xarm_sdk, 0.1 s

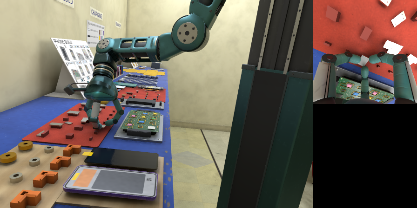R 384 -187 8, 0 0 -100, -42 -91 0, 24, tips 0 -20 136, 17 10 136, -18 10 136. Base. Camera 474 457 262, -38 -89 -25, -93 37 9
arm.set_servo_cartesian([383.6, -187.2, 8.1, 179.9, 0.1, -25.0])
arm.set_gripper_position(137)
arm.move_thumb(0.0, -20.0, 136.1)
arm.move_index(17.2, 10.0, 136.4)
arm.move_middle(-17.8, 10.3, 136.1)
base.move(0.0, 0.0, 0.0)

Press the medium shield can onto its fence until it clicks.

arm.set_servo_cartesian([383.6, -187.1, 8.0, 179.9, 0.1, -25.0])
arm.set_gripper_position(50)
arm.move_thumb(0.0, -16.9, 134.4)
arm.move_index(13.1, 7.7, 133.9)
arm.move_middle(-13.4, 7.8, 133.7)
